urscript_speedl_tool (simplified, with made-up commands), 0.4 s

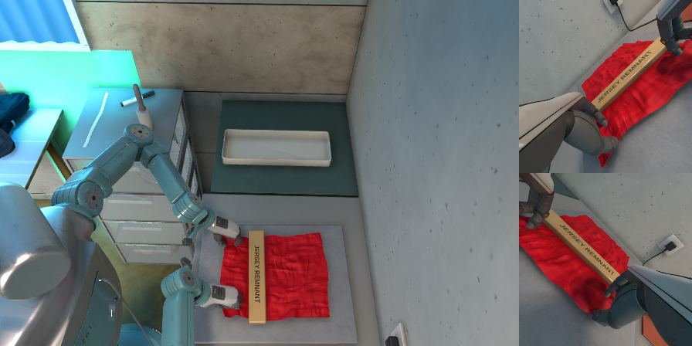R -97 1168 427, 0 100 1, 100 0 2, 13, tips 15 32 125, 14 75 126, 6 44 74. L -99 1169 625, 1 100 0, -100 1 -1, 9, tips 15 -32 125, 15 -69 126, 6 -44 74. Camera 1194, 0 79 62, 100 0 0

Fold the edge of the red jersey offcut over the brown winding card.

right: speedl(in_tool([-0.001, 0.001, 0.000, 0.00, 0.00, 0.00]), a=5)
right: rq_move(240)
right: set_thumb([0.000, 0.006, 0.000])
right: set_index([0.000, 0.000, 0.000])
right: set_middle([0.000, 0.000, 0.000])
left: speedl(in_tool([0.000, 0.001, -0.001, 0.00, 0.00, 0.00]), a=5)
left: rq_move(246)
left: set_thumb([0.001, -0.013, 0.000])
left: set_index([0.000, 0.000, 0.000])
left: set_middle([0.000, 0.000, 0.000])
